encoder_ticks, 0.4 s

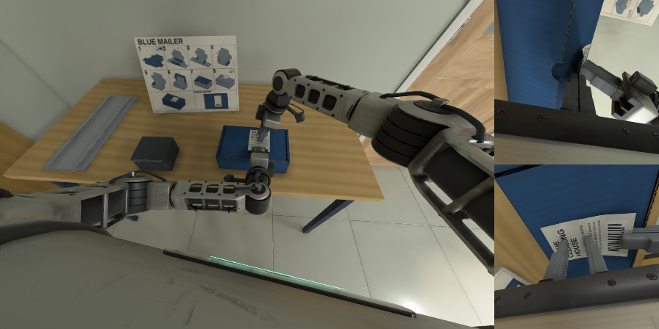R joints 75 -1 -91 46 91 -70 -52, 534 53 96, -3 26 -97, -99 -12 0, 26. L joints 32 20 -82 103 -38 -87 1, 461 47 95, 94 12 -31, 31 4 95, 0. Torso joints 454. Base. Head 12 56. Camera 109 14 535, 55 12 -83, 21 -98 0
2906,2037,1018,2573,3089,1250,1456,26,2412,2272,1113,3217,1620,1063,2056,0,454,0,0,2048,2184,2686

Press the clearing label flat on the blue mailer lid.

2899,2036,1016,2568,3086,1257,1453,26,2410,2272,1112,3216,1616,1065,2059,0,454,0,0,2048,2184,2686
